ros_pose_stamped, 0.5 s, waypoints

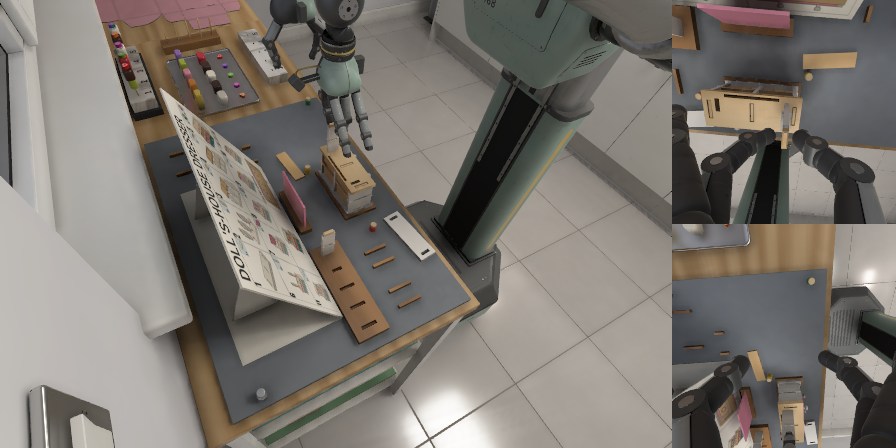R 460 -260 1004, -1 1 -100, -100 -1 1, 69, tips 0 -44 145, 23 102 129, 0 42 146, -23 103 129. L 462 -55 971, 1 4 -100, 1 -100 -4, 16, tips 0 18 145, 23 -94 136, 0 -16 146, -23 -97 134. Base. Camera 761 483 1471, -30 -50 -81, -89 46 5
right_pose: {position: {x: 0.4598, y: -0.2605, z: 1.0037}, orientation: {x: 0.710, y: -0.704, z: -0.006, w: 0.002}}
right_gripper: {position: 0.0690}
right_thumb: {thumb_x: 0.0000, thumb_y: -0.0444, thumb_z: 0.1450}
right_index: {index_x: 0.0230, index_y: 0.1022, index_z: 0.1292}
right_middle: {middle_x: 0.0000, middle_y: 0.0423, middle_z: 0.1462}
right_ring: {ring_x: -0.0230, ring_y: 0.1025, ring_z: 0.1291}
left_pose: {position: {x: 0.4623, y: -0.0547, z: 0.9710}, orientation: {x: -1.000, y: -0.004, z: -0.005, w: 0.018}}
left_gripper: {position: 0.0161}
left_thumb: {thumb_x: 0.0000, thumb_y: 0.0179, thumb_z: 0.1449}
left_index: {index_x: 0.0230, index_y: -0.0941, index_z: 0.1362}
left_middle: {middle_x: 0.0000, middle_y: -0.0160, middle_z: 0.1464}
left_ring: {ring_x: -0.0230, ring_y: -0.0970, ring_z: 0.1341}
base: {forward: 0.0000, left: 0.0000, turn_left: 0.000}

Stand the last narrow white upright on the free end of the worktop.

right_pose: {position: {x: 0.4595, y: -0.2608, z: 1.0038}, orientation: {x: 0.710, y: -0.704, z: -0.006, w: 0.002}}
right_gripper: {position: 0.0693}
right_thumb: {thumb_x: 0.0000, thumb_y: -0.0446, thumb_z: 0.1452}
right_index: {index_x: 0.0230, index_y: 0.1023, index_z: 0.1292}
right_middle: {middle_x: 0.0000, middle_y: 0.0421, middle_z: 0.1465}
right_ring: {ring_x: -0.0230, ring_y: 0.1026, ring_z: 0.1290}
left_pose: {position: {x: 0.4688, y: -0.0428, z: 1.0046}, orientation: {x: -1.000, y: -0.004, z: -0.005, w: 0.018}}
left_gripper: {position: 0.0164}
left_thumb: {thumb_x: 0.0000, thumb_y: 0.0174, thumb_z: 0.1449}
left_index: {index_x: 0.0230, index_y: -0.1021, index_z: 0.1292}
left_middle: {middle_x: 0.0000, middle_y: -0.0163, middle_z: 0.1463}
left_ring: {ring_x: -0.0230, ring_y: -0.1020, ring_z: 0.1292}
base: {forward: 0.0001, left: -0.0001, turn_left: 0.000}
